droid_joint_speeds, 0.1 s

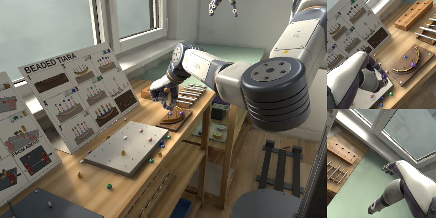R joints 118 77 -92 134 -99 84 -123, 431 -281 356, 0 0 -100, 100 0 0, 96, tips 15 -12 123, 21 106 124, 4 106 125, -13 107 122, -28 104 102. L joints 18 71 -34 126 50 -55 37, 454 268 107, -3 -10 -99, -97 26 0, 3, tips 15 -34 124, 16 -59 126, 7 -44 68, -10 -41 61, -21 -40 55. Torso joints 705. Base. Camera 113 969 475, 41 -80 -44, -89 -45 -1

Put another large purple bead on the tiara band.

[0.00, 0.00, 0.00, 0.00, 0.00, 0.00, 0.00, 0.00, 0.000, 0.000, 0.000, 0.000, 0.000, 0.000, 0.000, 0.000, 0.000, 0.000, 0.000, 0.000, 0.000, 0.000, 0.000, 0.16, -0.48, -0.16, 0.13, -0.38, -0.48, 0.22, 1.00, 0.000, 0.000, 0.000, 0.000, 0.000, 0.000, 0.000, 0.000, 0.000, 0.000, 0.000, 0.000, 0.000, 0.000, 0.000, 0.000, 0.000, 0.000, 0.00]
